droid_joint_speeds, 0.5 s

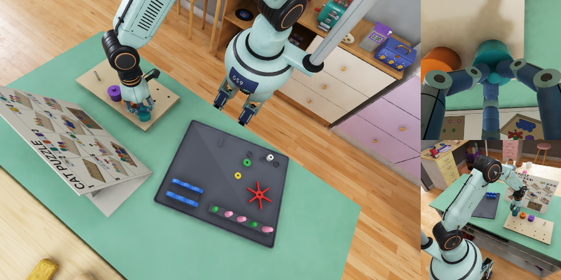R joints 23 39 94 6 40 -80, 472 -212 75, -1 1 -100, 60 80 1, 9, tips 0 -10 146, 14 8 146, -10 6 146. Torso joints 274. Base. Camera 697 154 688, -41 -13 -90, -57 81 14

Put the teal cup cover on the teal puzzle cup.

[0.00, 0.00, 0.00, 0.00, 0.00, 0.00, 0.84, 0.000, -0.040, 0.010, 0.047, 0.024, 0.017, -0.043, 0.021, 0.014, 0.000, 0.000, 0.000, 0.000]
